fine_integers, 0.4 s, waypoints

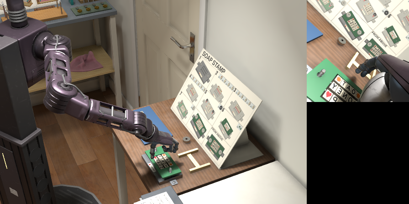R 72 -611 68, 0 -1 -100, 85 -53 0, 70, tips 13 -2 105, 20 80 106, 5 82 106, -8 34 55, -18 33 50. Base. Camera -953 -1270 1140, 68 46 -57, 55 -84 -3
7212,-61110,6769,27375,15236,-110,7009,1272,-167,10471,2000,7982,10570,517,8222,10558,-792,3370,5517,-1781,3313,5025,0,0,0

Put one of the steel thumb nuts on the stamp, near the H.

13490,-61067,7963,23145,19286,-277,4260,1278,1178,10472,1999,6740,10556,516,6640,10538,-793,3370,5522,-1767,3322,5028,-20,-11,-2
